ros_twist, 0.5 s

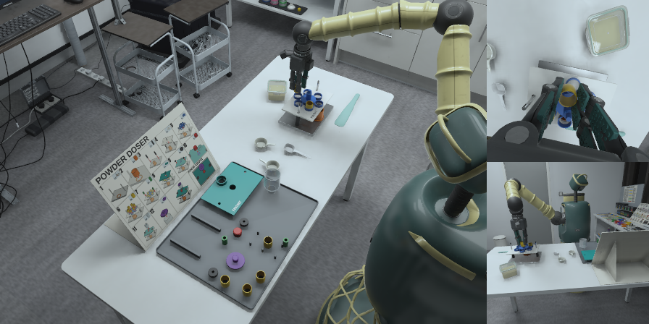R 714 -437 155, 0 1 -100, -7 -100 -1, 25. Base. Camera 160 798 1185, 37 -55 -75, -84 -55 -1

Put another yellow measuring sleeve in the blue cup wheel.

twist: {linear: {x: 0.004, y: -0.020, z: -0.006}, angular: {x: 0.00, y: -0.01, z: 0.00}}
gripper: {position: 0.016}
cmd_vel: {linear: {x: 0.000, y: 0.000}, angular: {z: 0.000}}
